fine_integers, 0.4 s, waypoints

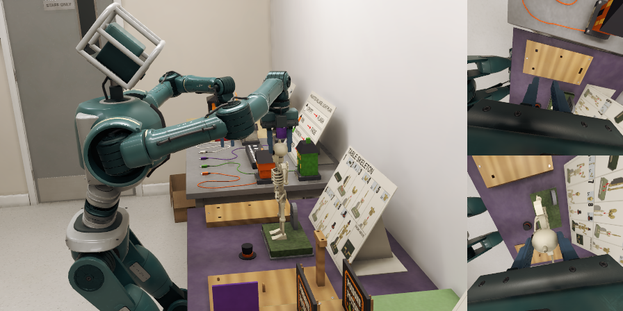R 504 7 320, 0 0 -100, 100 0 0, 46. L 360 279 272, 0 0 -100, 100 1 0, 25. Base. Camera 250 -1497 775, 7 95 -30, 99 -9 -5
50447,712,31977,22163,22234,30,4609,35973,27866,27237,-22151,-22269,63,2516,0,0,0

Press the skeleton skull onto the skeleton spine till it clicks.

50436,686,31847,22155,22224,85,6609,35997,27906,27180,-22046,-22356,91,2516,-45,-23,2
